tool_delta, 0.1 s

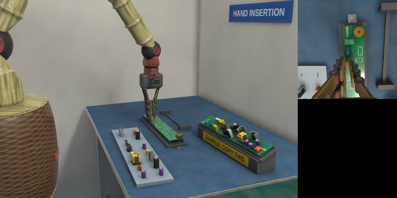R 4 408 1304, -1 100 -1, 95 2 30, 9. Base. Camera 466, 0 25 97, 100 2 0

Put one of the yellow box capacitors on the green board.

R501502501500500499491 B500500500
